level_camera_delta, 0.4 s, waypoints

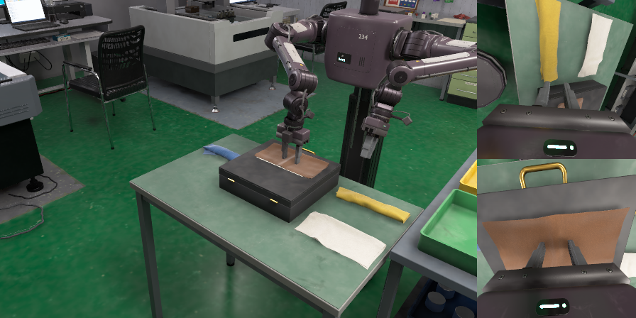R 196 693 1269, 0 100 0, 74 0 -68, 45. L 437 635 1192, -29 91 -31, -61 -42 -67, 26. Base. Camera 797, 1 48 88, 100 -1 0

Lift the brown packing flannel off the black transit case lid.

R501503500500500500491 L500500500 B500500500
